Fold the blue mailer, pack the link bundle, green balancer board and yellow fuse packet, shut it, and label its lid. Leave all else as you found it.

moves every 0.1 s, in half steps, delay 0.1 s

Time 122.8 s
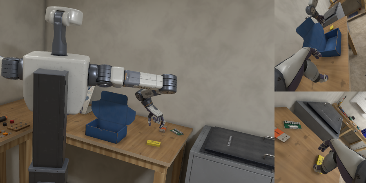C515 R546670684500600501597500476056t515511624i524582625m506582625r490540567l479539560e550584622 L411664692520598505404521480070t515495625i524411625m506411625r490460566l479461560e306591664

R521500448498508501500 L526500485500508500500 B506497519
R519500449498508501500 L521500485500508500500e520494514 B506497518
R518498452500508500500 L520498486500508500500e516496511 B505497517
R519500457500506500500 L519500489500506500500e516496511 B505497515
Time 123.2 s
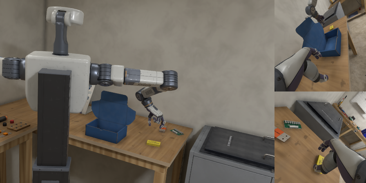C515 R546670684500600500597500476056t515511624i524582625m506582625r490540567l479539560e550580625 L411664692520598505404521480070t515495625i524411625m506411625r490460566l479461560e306591663

R516500465500506500500 L517500490500504500500e511502507 B504497513
R514500469500506500500 L516500491500504500500 B504497512
R512500472 L512500493500504500500 B504498511
R509500476500504500500 L510500494500504500500 B503498509
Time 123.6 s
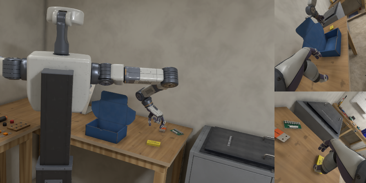C515 R546670684500600500597500476056t515511624i524582625m506582625r490540567l479539560e550577627 L412664692520598505404521479070t515495625i524411625m506411625r490460566l479461560e306591663

R506500483 L507500496500504500500 B502499506
R505500485500502500500 L507500496 B501499504
L503500498 B501499503
R502500496e503506494 L503500498
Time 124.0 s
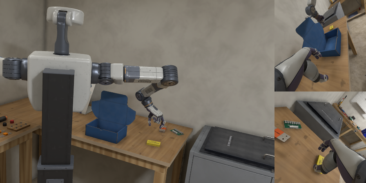C515 R546670684500600500597500476056t515511624i524582625m506582625r490540567l479539560e550575628 L412664692520598505404521480070t515495625i524411625m506411625r490460566l479461560e307591662

R500500500
hold
hold
R521508548
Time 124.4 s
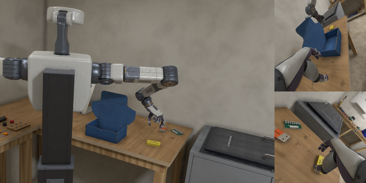C515 R546670684500600500597500476056t515511624i524582625m506582625r490540567l479539560e550576628 L412664692520598505404521480070t515495625i524411625m506411625r490460566l479461560e307591662

R540516597
R550522628
R551524627
R551522627
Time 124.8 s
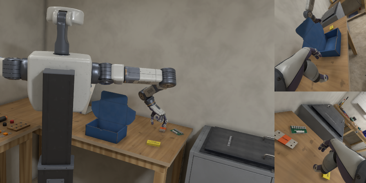C515 R554673702500600500597500476056t515511624i524582625m506582625r490540567l479539560e547584642 L412664692520598505404521480070t515495625i524411625m506411625r490460566l479461560e307591662

R551520623
R550520621
R548520618e439546601
R530514580
